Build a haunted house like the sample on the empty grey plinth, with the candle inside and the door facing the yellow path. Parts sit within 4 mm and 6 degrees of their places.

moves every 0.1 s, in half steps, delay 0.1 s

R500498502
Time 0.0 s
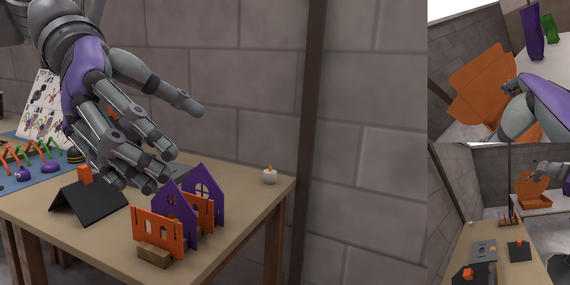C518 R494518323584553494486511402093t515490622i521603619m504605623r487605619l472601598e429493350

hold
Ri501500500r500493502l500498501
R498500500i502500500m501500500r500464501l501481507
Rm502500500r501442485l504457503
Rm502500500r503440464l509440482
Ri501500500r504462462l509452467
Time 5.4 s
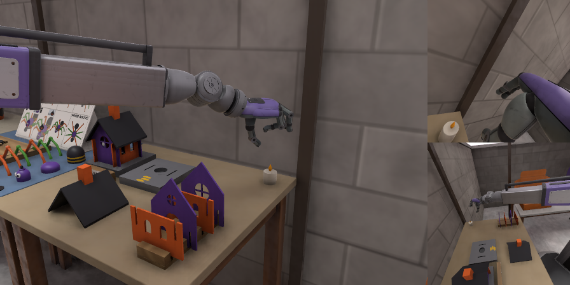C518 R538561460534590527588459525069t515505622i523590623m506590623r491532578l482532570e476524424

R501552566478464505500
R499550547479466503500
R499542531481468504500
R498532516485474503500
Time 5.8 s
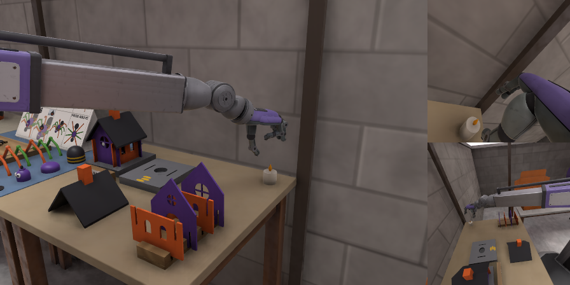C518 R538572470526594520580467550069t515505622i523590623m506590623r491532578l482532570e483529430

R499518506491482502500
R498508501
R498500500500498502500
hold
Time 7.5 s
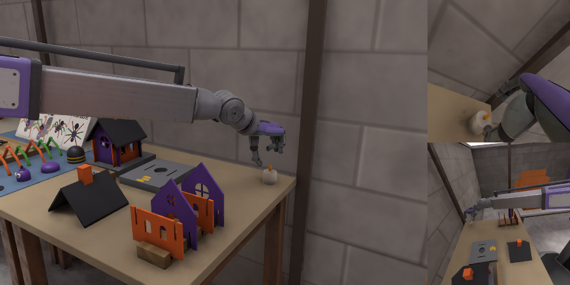C518 R539582472523596518576471558056t515513622i523584623m506584623r491532578l482532570e488536432

R503548503t500499500m500496500
R502540500t500502500
R500530500
R498518500t500504499i500497500m500497499r500500499l500500499
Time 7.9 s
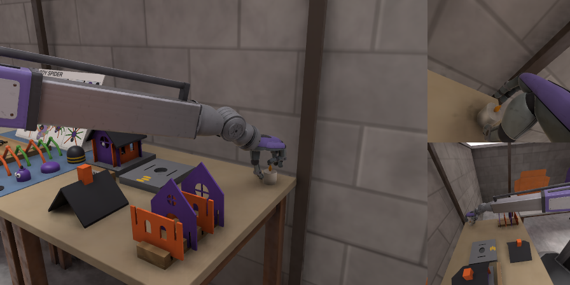C518 R540590473523596518576471558052t515513622i523580623m506580623r491532578l482532570e489544432

R498512500t500501500i501500500m500499500l500501500
Rt500501500i500501500m500501500
hold
Rm500501500
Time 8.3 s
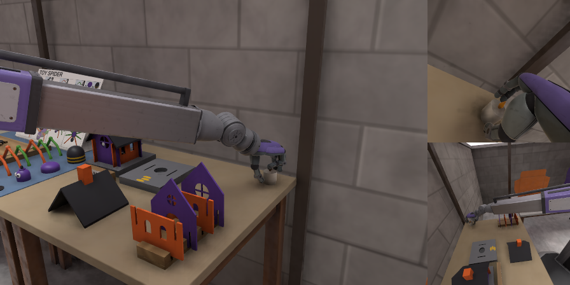C518 R540592473523596518576471558050t515515622i523580623m506580623r491532578l482533570e489546432

Rl501500501
hold
Rt501507500i498492500m498491500
hold
Ri498493500m498491500
hold
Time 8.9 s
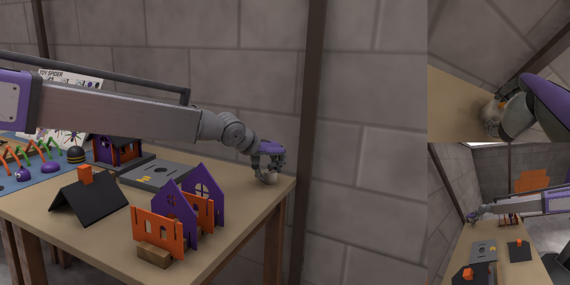C518 R540592473523596518576471558037t516521622i521573623m504572623r491532578l482532570e489546432

Rt500502500m500497500
Rt500504499i500497500m500496500
Rt500505498m501494499
Rt500507498i500496500m501493499
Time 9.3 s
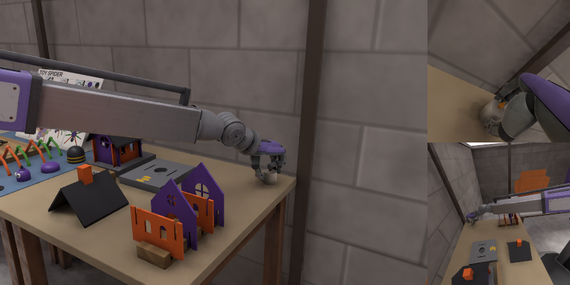C518 R540592473523596518576471558035t516521622i521572623m504570623r491532578l482532570e489546432

Rt500508498i500496500m501493498
Rt500509498
Rt500511498m500495497
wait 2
R498494500
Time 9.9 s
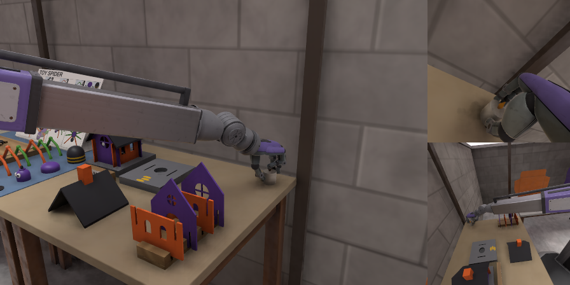C518 R540592473523596518576471558033t516521622i521571623m504569623r491532578l482532570e489546432

R498486500
R496472501500500498500
R493462504
R478454513503500495500
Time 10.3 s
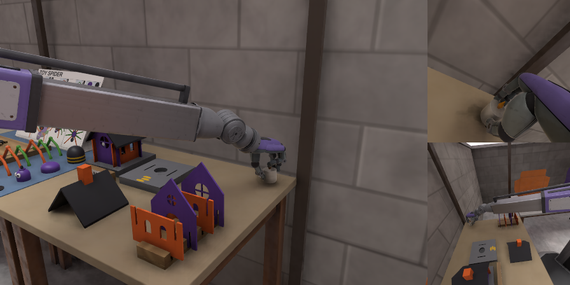C518 R540589473524595518576470558032t516523622i521571623m504568622r491532578l482532570e488542432

R462454524506500493500
R442456538508500492500
R429462549508500492500
R415472562506500491500
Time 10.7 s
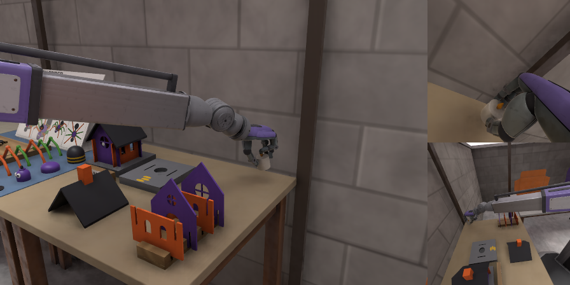C518 R532580479528594522575465556032t516523622i521571623m504568622r491532578l482532570e477537437

R406482566506500493500
R403492570
R403500570503500497500
R410510567
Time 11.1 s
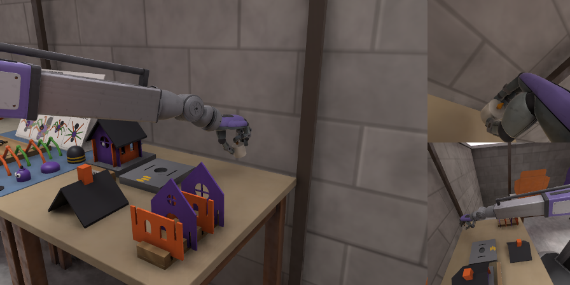C518 R513577493532592524573460555032t516523622i521571623m504568622r491532578l482532570e459537447

R418516561
R433520550500498502500
R448520539497498503500
R468518523
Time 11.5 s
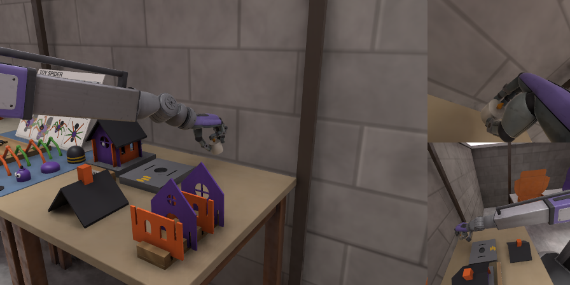C518 R498581504532591524573459555032t516523622i521571623m504568622r491532578l482532570e447540457

R480514514
R493508504500500502500
hold
R499498498
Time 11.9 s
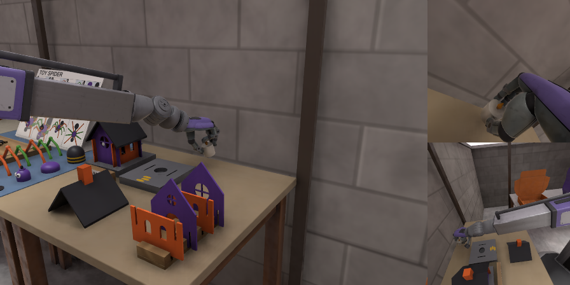C518 R495584507531592523573461556032t516523622i521571623m504568622r491532578l482532570e446542459

hold
hold
B498503500
B491511500
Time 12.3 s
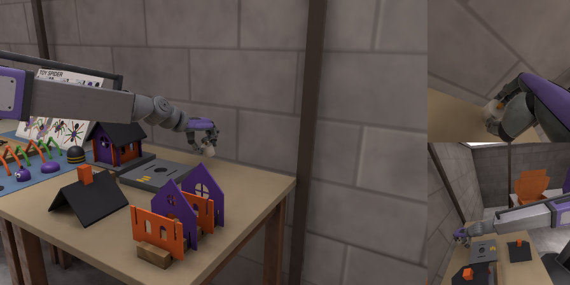C518 R495584507531592523573461556032t516523622i521571623m504568622r491532578l482532570e445541458

B480522500
B471532500
B464539500
B461543500
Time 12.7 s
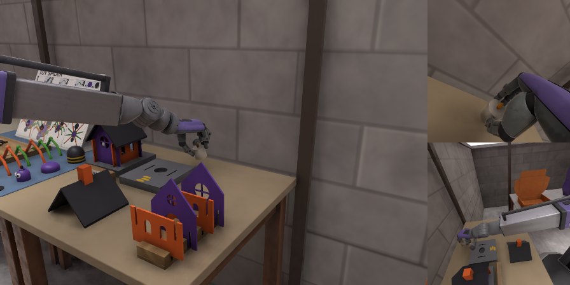C518 R484584499531592523573461556032t516523622i521571623m504568622r491532578l482532570e432541449

B461544499
B465539499
B471532500
B481521500
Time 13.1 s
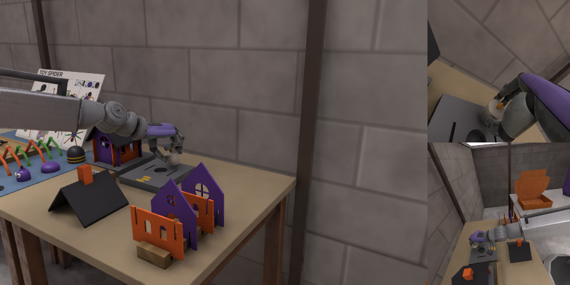C518 R467584488531592523573461556032t516523622i521571623m504568622r491532578l482532570e418542439

B491510500
hold
hold
hold
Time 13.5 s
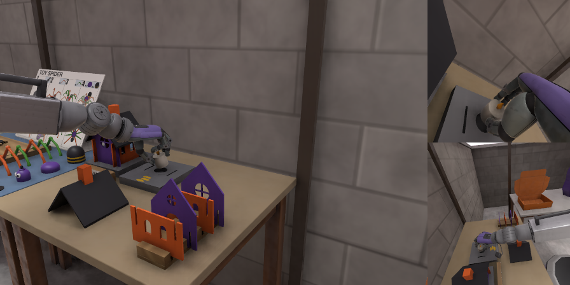C518 R461584484531592523573461556032t516523622i521571623m504568622r491532578l482532570e412542435

hold
R499498498500500502500
R501496496498500510500
R503494497498500518500
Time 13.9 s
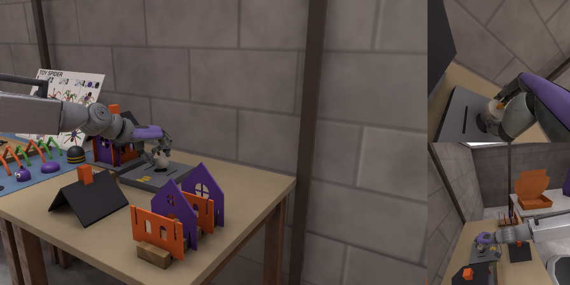C518 R461584484530593523574462556032t516523622i521571623m504568622r491532578l482532570e412541435

R503494497496500524500
R503496497496500524500
R501500496498498516500
R500504498
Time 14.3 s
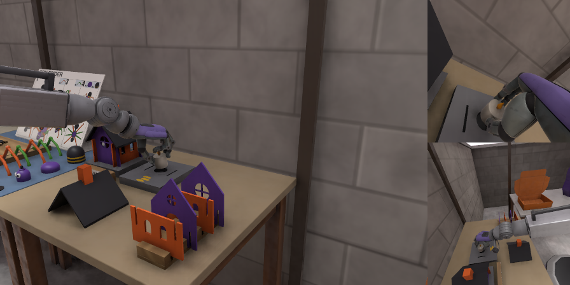C518 R461584483516597521579475556032t516523622i521571623m504568622r491532578l482532570e418536436

R499510498
R500510500
R499508498
R499506498
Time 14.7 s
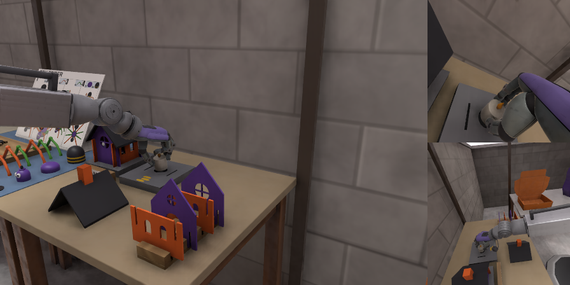C518 R461586483514597521578476557032t516523622i521571623m504568622r491532578l482532570e418538436

R497504497
R497502497
R497500497497500503500
R500500498494500509500
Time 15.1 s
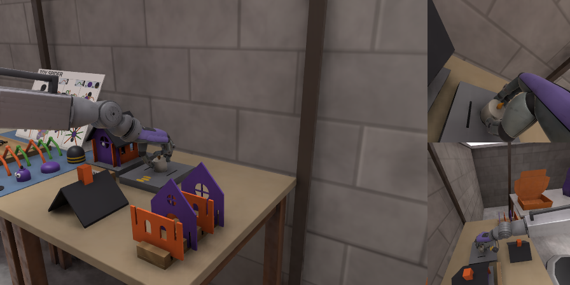C518 R460587483514597521579476557032t516523622i521571623m504568622r491532578l482532570e418539435

R504502501491500512500
R505504503491500512500
R503506503494500507500
R502506500497500503500
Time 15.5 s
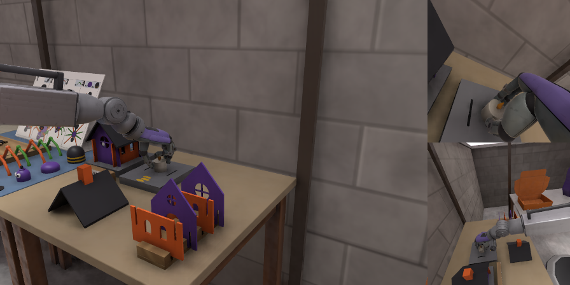C518 R461588483507599516580485558032t516523622i521571623m504568622r491532578l482532570e421537438

R499504498
hold
hold
hold
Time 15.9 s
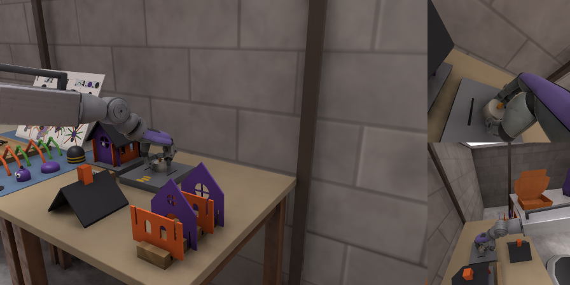C518 R461589483506599515580486558032t516523622i521571623m504568622r491532578l482532570e421538438

Rt499500500i500501500m500500501
Rt499500500i500501500m500500501
Rt500499500m500500499
Rm500500499
Rt501499500i500501500m500501499
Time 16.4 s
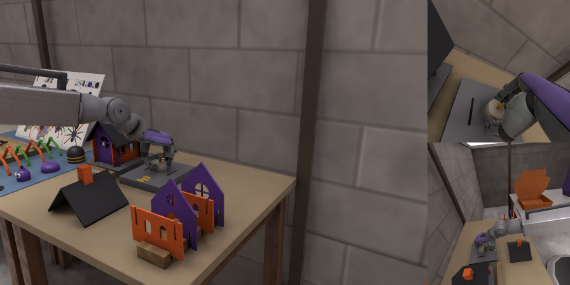C518 R461589483506599515580486558034t516521622i521572623m504569622r491532578l482532570e421538438

hold
Rt500496500i499504500m500504500
Rt499493500i500508500m501508501
Rt499490500i501511500m501511501
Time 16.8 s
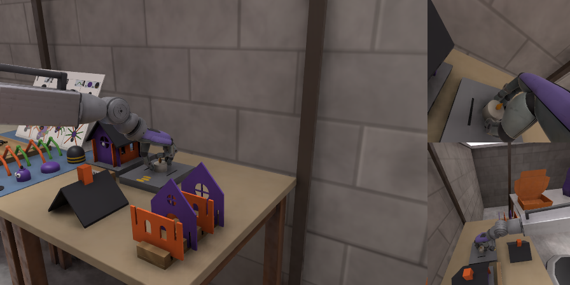C518 R461589483506599515580486558040t516519622i521575623m504572622r491532578l482532570e421538438

Rt499490500i502511500m501512501
Rt499494500i502506499m501508500
Rt499498500
hold
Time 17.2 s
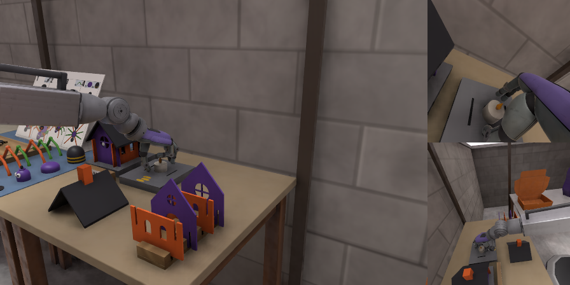C518 R461589483506599515580486558062t515509622i523586623m506585623r491532578l482532570e421538438

hold
hold
R500496500t500503500i500495500m500497500
R500490500t500507500i500491500m500494500
R499482498t500510500i500489500m500491500
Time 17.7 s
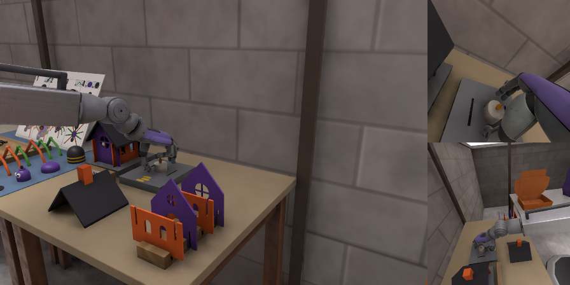C518 R461588483506599515580486558055t515512622i523582623m506583623r491532578l482532570e422537439

R499474498t500510500i500489500m500489500
R499464498i500489500m500489500
R500454500t500505500i500490500m500489500
R501446496t500504500i500492500
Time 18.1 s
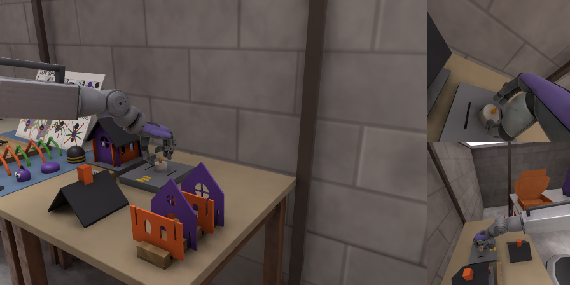C518 R461582483506599515580486558032t515522622i523568623m506569623r491532578l482532570e421532438

R500438492t500505500i500496500m500495500
R502432482t500508500i500497500m500496500
R502428474t500505500
R505430460t500506500
